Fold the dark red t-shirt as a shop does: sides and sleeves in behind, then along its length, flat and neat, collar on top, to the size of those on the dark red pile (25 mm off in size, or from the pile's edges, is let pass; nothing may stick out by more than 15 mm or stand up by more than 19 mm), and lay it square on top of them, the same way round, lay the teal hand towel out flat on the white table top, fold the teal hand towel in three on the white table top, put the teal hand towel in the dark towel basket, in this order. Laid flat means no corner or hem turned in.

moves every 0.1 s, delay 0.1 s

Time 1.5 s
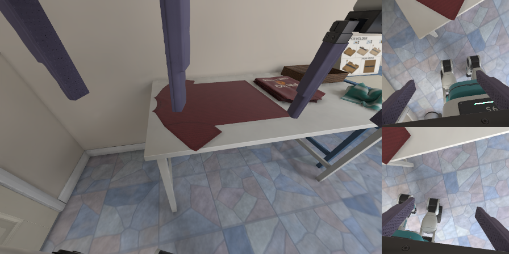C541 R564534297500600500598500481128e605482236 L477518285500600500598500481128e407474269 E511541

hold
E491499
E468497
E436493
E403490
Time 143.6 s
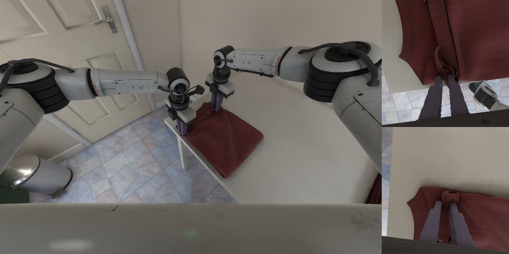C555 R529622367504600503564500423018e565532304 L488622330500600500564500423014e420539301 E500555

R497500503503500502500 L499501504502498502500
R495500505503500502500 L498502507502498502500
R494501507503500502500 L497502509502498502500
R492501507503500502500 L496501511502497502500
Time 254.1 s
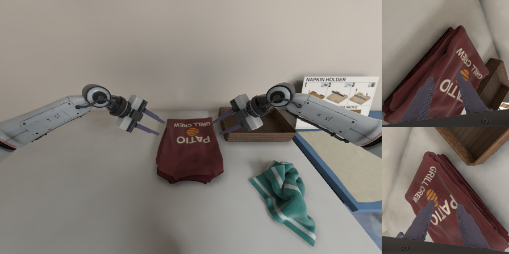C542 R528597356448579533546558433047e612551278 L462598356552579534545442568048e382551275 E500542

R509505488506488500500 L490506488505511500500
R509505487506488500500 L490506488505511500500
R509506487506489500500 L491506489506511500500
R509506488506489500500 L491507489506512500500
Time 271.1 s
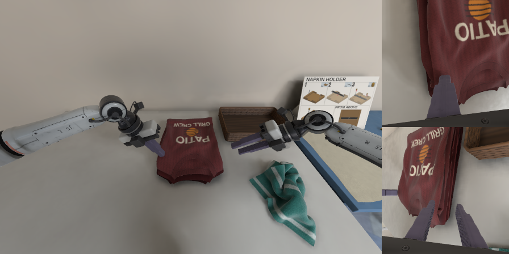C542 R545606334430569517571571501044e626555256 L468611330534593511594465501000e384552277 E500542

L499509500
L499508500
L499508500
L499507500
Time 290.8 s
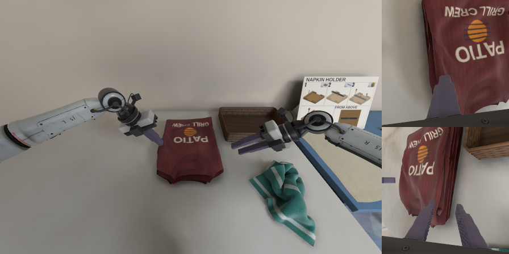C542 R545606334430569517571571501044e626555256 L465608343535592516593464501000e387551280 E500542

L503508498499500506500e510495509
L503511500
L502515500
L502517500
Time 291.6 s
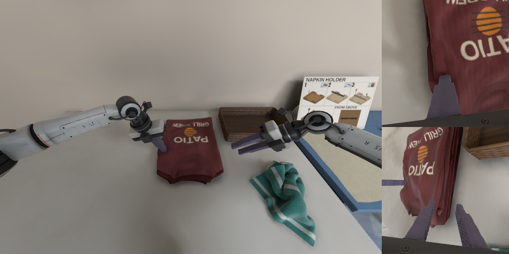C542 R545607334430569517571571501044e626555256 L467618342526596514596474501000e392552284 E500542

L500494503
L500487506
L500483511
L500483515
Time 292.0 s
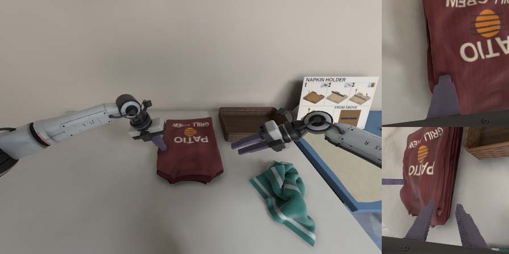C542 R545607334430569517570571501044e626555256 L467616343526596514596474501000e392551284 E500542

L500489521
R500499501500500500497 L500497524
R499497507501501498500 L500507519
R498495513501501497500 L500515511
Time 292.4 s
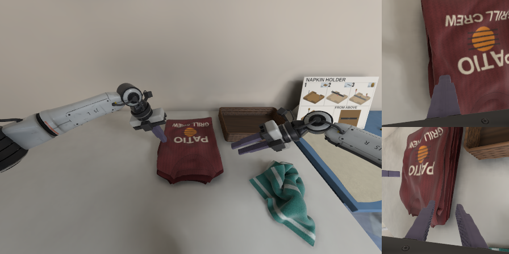C542 R545606334430569517571571501044e626555256 L466611352526596514596474501000e397549288 E500542

R497494516501501497500 L500518505
R497494516501501497496 L499516503500500500500
R497494515502501497500 L500510501
R497494514502501497500e495495511
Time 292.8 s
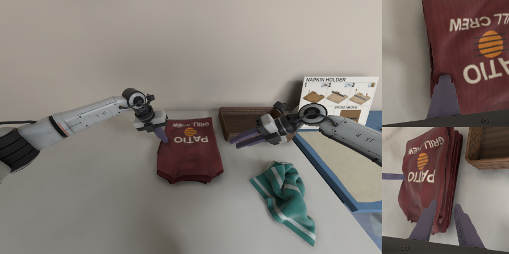C542 R543604340434572519574568501037e623555261 L466618355526596514596474501000e400552289 E500542

R498497509
hold
hold
hold
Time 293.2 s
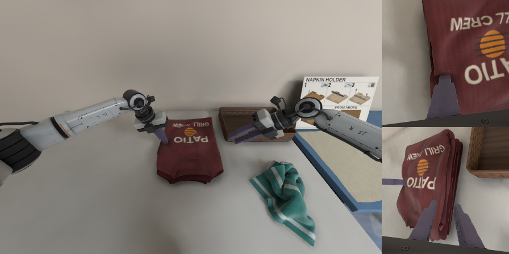C542 R542602344436574521575566501037e622554264 L467619355526596514596474500000e400552289 E500542

R499497506501501499497 L500494503501500501500
R498495513501501498495 L500486507502499500500
R497495516501501497500 L501482511502499500500
R497496515502502497500 L500483515502500500500
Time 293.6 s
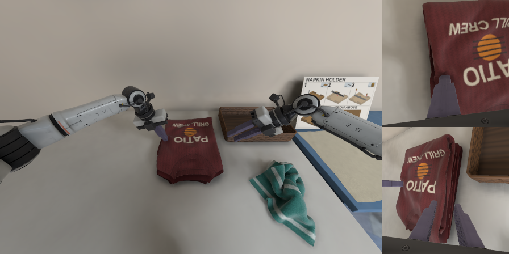C542 R542601348437575522577564501037e621554266 L466615357526595516597474501000e400551289 E500542

R497496515502502497500 L501490520503500500500
R497496515502501497495 L501498524504499500500
R497496514501501497500 L501507520503499500500
R498497514501501497500 L500514511
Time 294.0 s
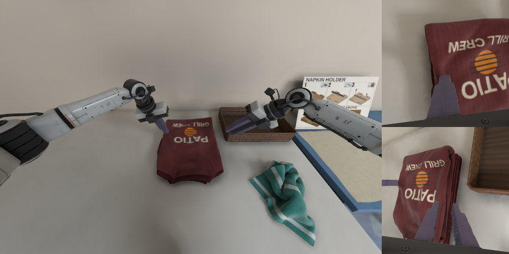C542 R540599354441577525580560501027e617553271 L467612366525595520597474500000e404549292 E500542

R497498514502501497500 L500518505
R497497514502501497496 L500517503
R497498514502502497500 L500510502
R498499513502502497497
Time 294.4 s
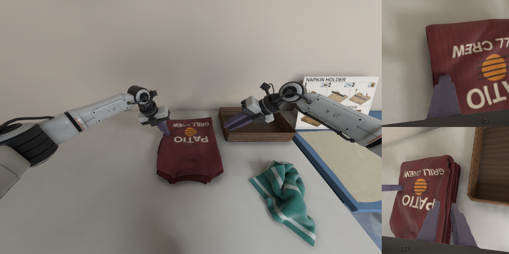C542 R539598360445579528582557501023e613552276 L467618369525595521597474500000e407552293 E500542

R498499513501501497500 L499500500
R497500514501501497500 L499497500
R497501514502501497500 L498491500
R497500514502501498500 L498485500
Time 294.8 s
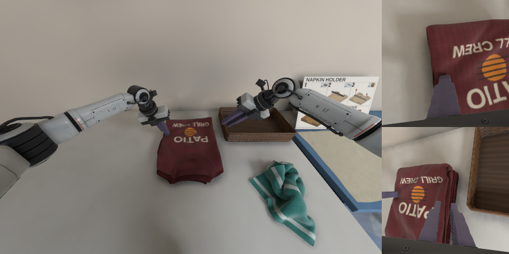C542 R538598366450581530585553501020e609551280 L467617369525595521597474500000e407552293 E500542

R497500514502501498500 L498480500
R496502515502501498500 L497480500500500499510
R496502516502501498500 L495486501500500496507
R496501516502501498500 L494492502500500493509
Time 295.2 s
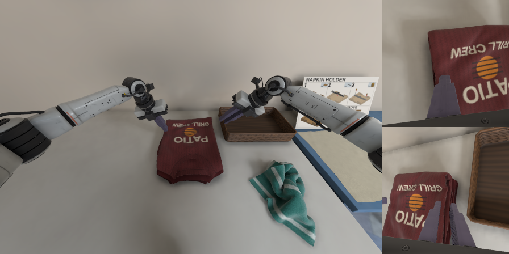C542 R536598373452581533586550501020e604551284 L465609369527594521596473500000e405548293 E500542

R496501515502501498500 L493496502501500492500
R496502515502501498500 L493496501501500491508
R496502514502501498500 L493495501500499491500
R496502514502501498500 L492495502500499491504
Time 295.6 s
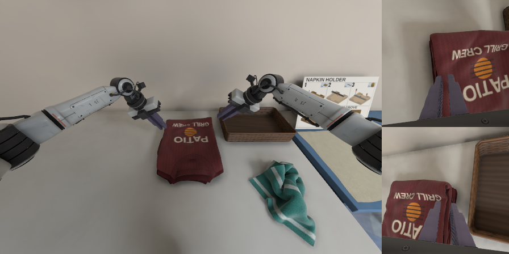C542 R535599380455582536588548501020e599550288 L462607369538590522592461501012e400550290 E500542

R497502513502502498500 L492496502501500492500
R498502511502502498500 L492496501501500492504
R498501509502501498500 L493495501501500491500
R499501508502501498500 L493495501501499491504
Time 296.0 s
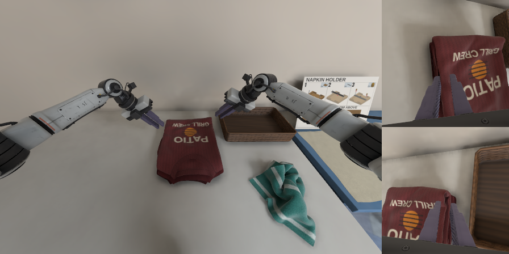C542 R533600385459582539589545500020e594550291 L459605370549584523586449500020e395552286 E500542

R499501506502501498500 L492496502500499491500
R499501504502501498500 L493496502500500492500
L496497501501500495500
hold
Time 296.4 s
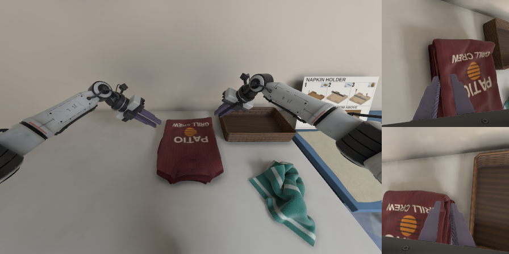C542 R533600387461582542591542500020e592549292 L456603371559577524579439501024e392555283 E500542

hold
hold
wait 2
R495501501500500497495
R490503502500500494490
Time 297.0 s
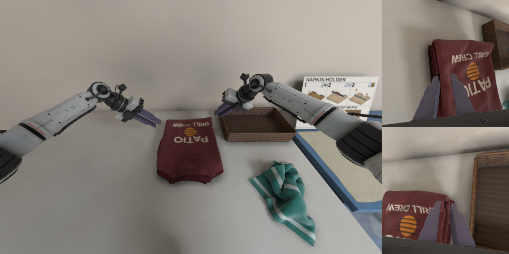C542 R533600387461582542591542500020e592549292 L456603371560576525579438500024e392555283 E500542

R487504503499500493500
R489505503499500492488
R491506503500500492500
R492506503500500493494
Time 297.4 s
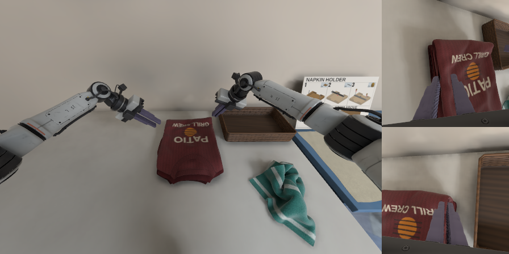C542 R528602388470586541595533500006e585547295 L456603371560576525579438500024e392555283 E500542

R494506503500499493500
R496508502499499493500
R498509502500500495500
R498509502
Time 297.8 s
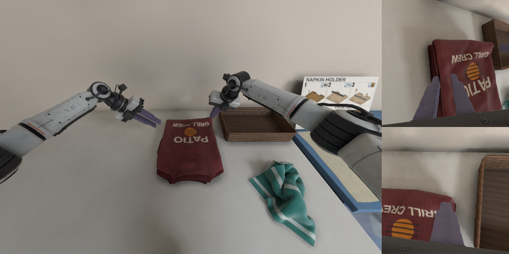C542 R526605390479589540598522501000e578546298 L456603371560576525579438500024e392555283 E500542

R499511503500500499500
R498514503
R498515502500500499500
R499514502500500498500
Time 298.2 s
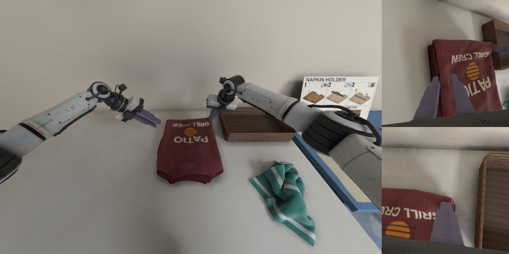C542 R525610391482590540598520501000e575548298 L456603371560576525579438500024e392555283 E500542

R500511502
R500510502500500499500
R500509502
R500508502
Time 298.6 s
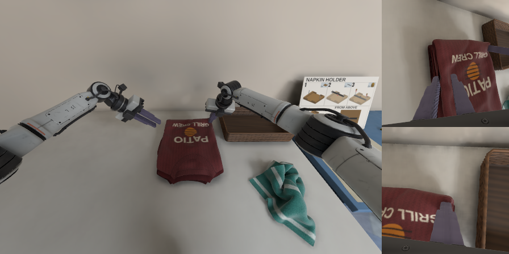C542 R525616392484590540598518501000e572550299 L456603371560576525579438500024e392555283 E500542

R501506502
R500505502
R500503502
R500502501
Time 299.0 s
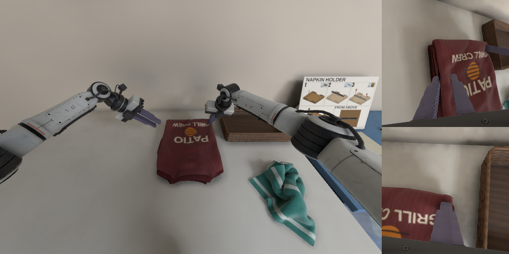C542 R525618393484590540598517501000e570551299 L456603371560576525579438500024e392555283 E500542

R500502501
R500503501
hold
hold
hold
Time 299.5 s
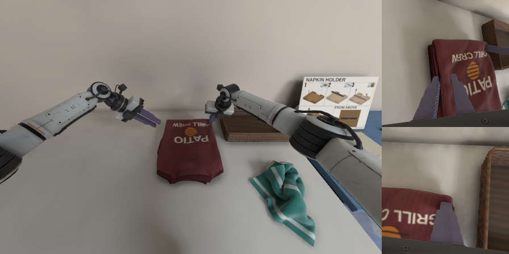C542 R525619393484590540598518501000e569551299 L456603371560576525579438500024e392555283 E500542

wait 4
R500495500
R500488500500500501500
R500484500500500502500
R501484500
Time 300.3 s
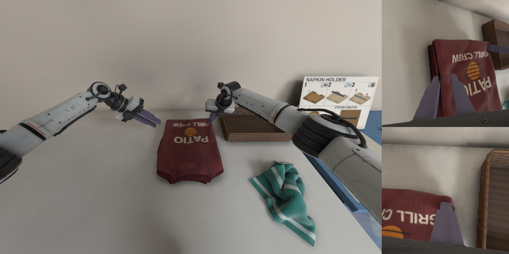C542 R525615393483590540598519501000e570550299 L456603371560576525579438500024e392555283 E500542

R502485499500500501500
R502486499500500502510
R503488498500500505507
R503489497501500507510
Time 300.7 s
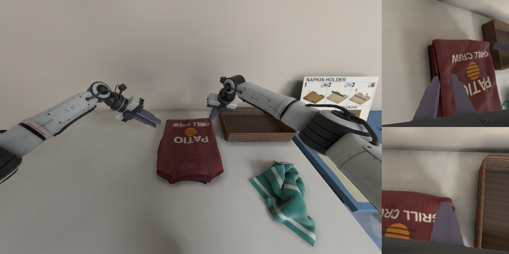C542 R525609392480589540598522501000e573547299 L456603371560576525579438500024e392555283 E500542

R506489497501501507500
R507489495500500507505
R508490494500500507500
R510491493500500507505
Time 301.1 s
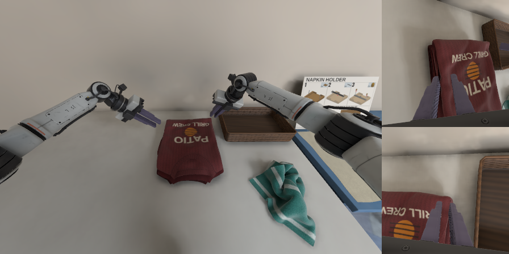C542 R528604390471586541595532501015e582547297 L456603371560576525579438500024e392555283 E500542

R512491493501500508500
R512493493501500507500
R507496495500500504500
hold
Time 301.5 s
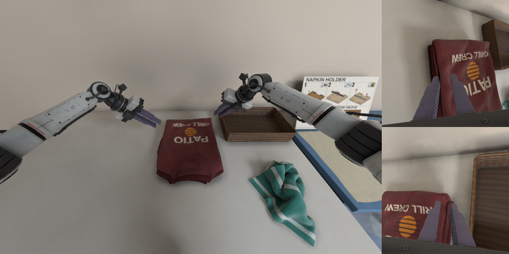C542 R533600388462582542591542501020e592549292 L456603371560576525579438500024e391555283 E500542

hold
hold
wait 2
R494502490498499498496 L508501512502499506495
R487504480496499495492 L517503524503499511490
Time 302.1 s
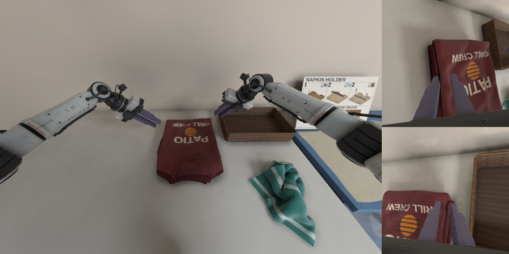C542 R533600387462582542591542501020e592549292 L456603371560576525579438500024e392555283 E500542

R486505478495499494500 L520503527504498513500
R487506479495498494490 L517505525504498513486
R488508481495498494500 L515506523505498513500
R490510484495498494500 L513507520505498513497
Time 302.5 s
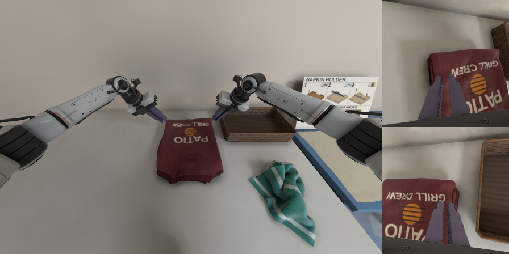C542 R527602378468588536594534500009e592548293 L463605381545584530588453499010e404551292 E500542

R492511486495498494500 L510507517505498512500
R494511488495498494491 L507508514504497512495
R496511492495499495500 L503508510504497513500
R498513495495499495500 L501509506505498512500
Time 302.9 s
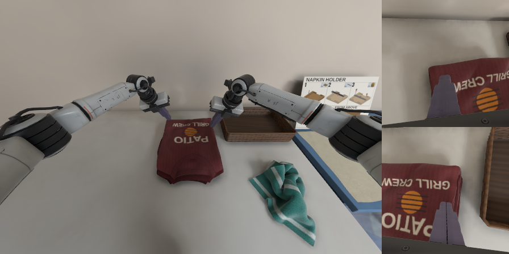C542 R524607372475593528597526501000e588547294 L468608389527589537596471500000e416548297 E500542

R499516497 L500513503503499507500
R499519499 L500518501
R500520500 L500519500
R500517500 L500517500
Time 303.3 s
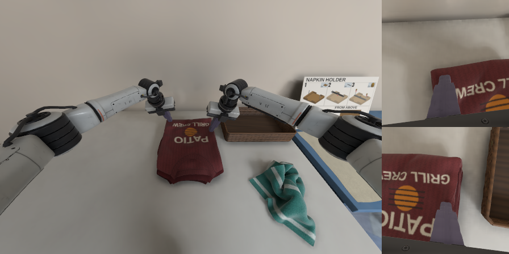C542 R523614370479595524598521500000e584549296 L468614391516590541598482501000e421549298 E500542

R500510500 L500511499
R500503500 L500503500
R501494499 L501495499
R500487498 L503488500
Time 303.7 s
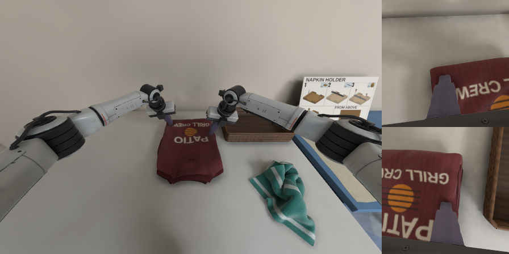C542 R523618371479595524598521500000e584551296 L468618391516590541598482501000e421551298 E500542

R500482496 L504483500
R500481493 L508482499
R501488484498499499500 L518488500
R500495475496499500500 L528495500
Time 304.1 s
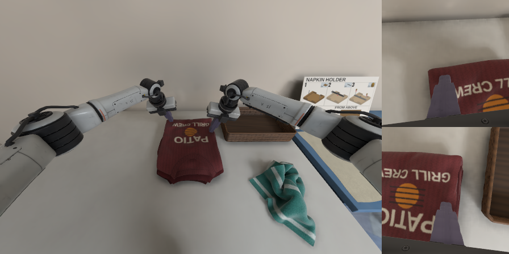C542 R523611368479595524598521500000e586548295 L470612391516590541598482501000e422547298 E500542

R500499473495499500500 L530499500
R500501476495499500500 L526500500
R500508486 L516507500
R500515496 L505515501
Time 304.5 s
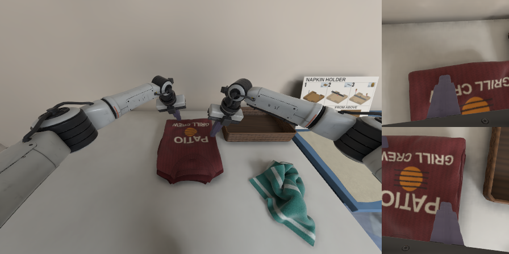C542 R523610358480596518598521501000e591547293 L482610391516590540598482501000e431546300 E500542

R500519500 L500519501
R500519500 L499518500
R499512500 L500511499
R499503500
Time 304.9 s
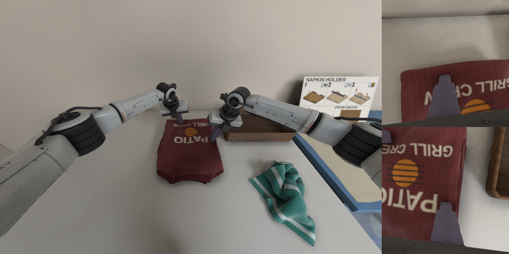C542 R523618356479596517598521501000e591551292 L484617391516590540598482501000e434550299 E500542

R500494499 L501495500
R500487498 L503488500
R500482496 L506482500
R500481492 L509482500
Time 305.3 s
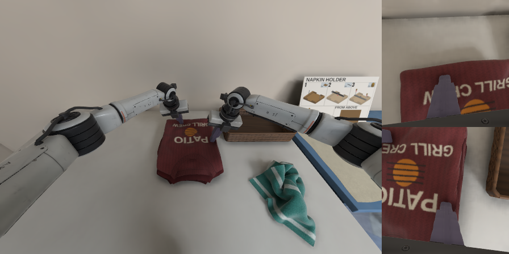C542 R523616356480596517598521501000e591550292 L484616391516590541598482501000e434549300 E500542

R502488484499500500500 L519488500
R502496476498500500500 L529495500
R501499473497499500500 L532498500
R501501476 L528500500
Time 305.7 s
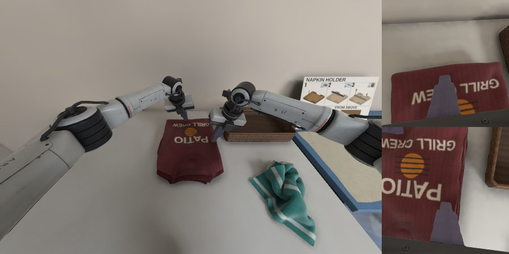C542 R524610349479597516598521500000e596548291 L492610391516590540598482501000e441546300 E500542

R500508486 L516507500
R500516495499500500500 L506515501
R500519500 L500519501
R500518501 L500518500
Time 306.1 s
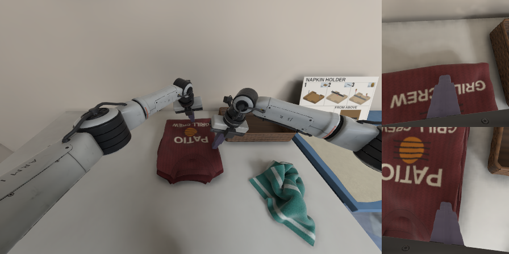C542 R524614342479597514598521501000e598549289 L500613391516590540598482501000e452547299 E500542

R500511500 L500511500
R500504500
hold
hold
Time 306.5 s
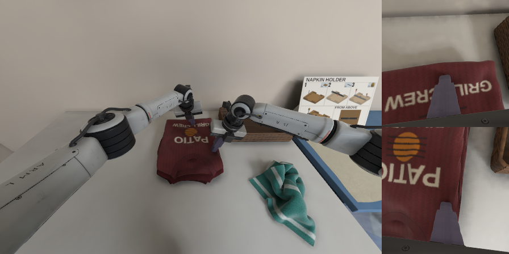C542 R524618343479597514598521501000e598552288 L500618391516590541598482501000e453549298 E500542

hold
L500501500
L499500500
R500494499 L498494496
R500486497 L496486492
R500481496 L493482487
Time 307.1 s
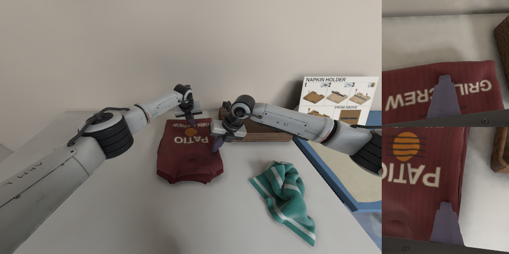C542 R524618342479597514598521501000e598551288 L500617390516590541598482501000e450549299 E500542

R500481493 L491482482
R500488484499500500500 L489489477497501500500
R500495476498500500500 L487496472494501500500
R500498473497499500500 L485499466492502500500
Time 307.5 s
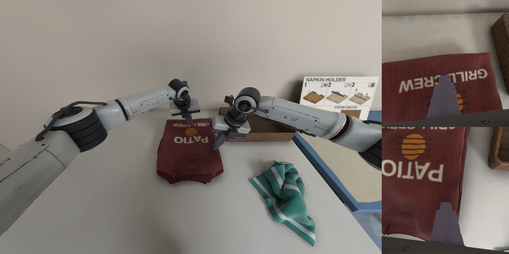C542 R524610338479597513598521501000e601548287 L496611383516590540598482501000e435546300 E500542

R500501476 L482499462492502500500
R500508486 L480500460492501500500
R499516495499500500500 L480500459492501500500
R500520500 L482500461492502500500
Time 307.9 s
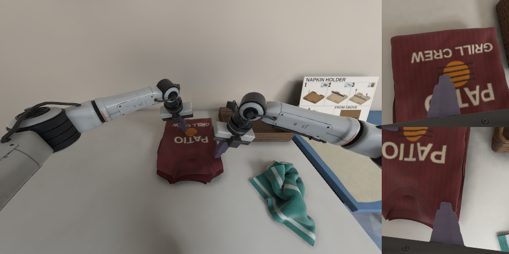C542 R524611329479597511598521501000e604549285 L488610366516594530598483501000e419545298 E500542

R500519501 L484500466492502500500
R500511500 L489501475491501500500
L493502483492501500500
R501497500 L497509491495501500500
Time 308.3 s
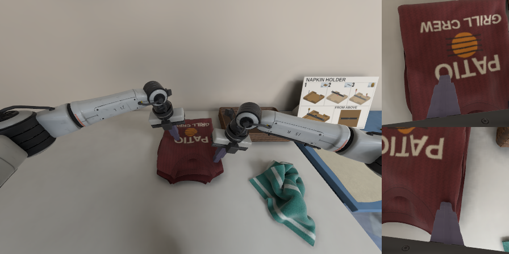C542 R524618329479597510598521501000e603552285 L481610352517597518598483501000e409545295 E500542

R501492500500500501500 L499516497
R502485500500500502500 L501520500
R503480500500500502500 L501519501
R504481500 L500512501
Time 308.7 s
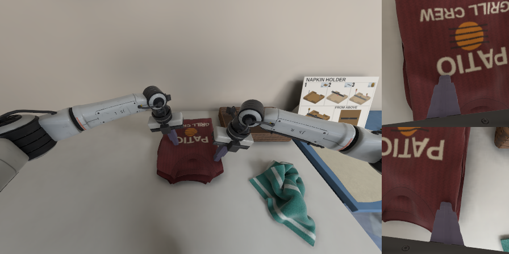C542 R524615328478597510597522501000e605551284 L480616349517598514598483501000e409548294 E500542

R504486500500500502500
R504491500500500504500 L499497499500500499500
R504495501500500506510 L498490499500500498500
R503497500500501507507 L497483499500500497500
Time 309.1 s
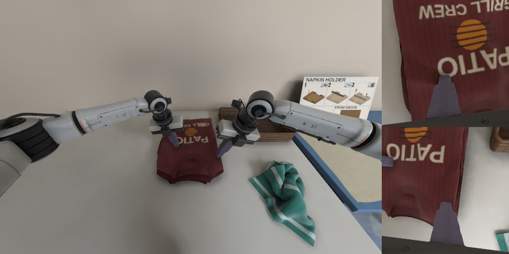C542 R526608329474596511597526501000e608548282 L480618350518597514598482500000e409549294 E500542

R504496500501501507509 L495478498500500497500
R504497500501500507500 L493480497500500497500
R505497500501500507507 L493485498500500496510
R506497500501501507500 L493492498500500494507
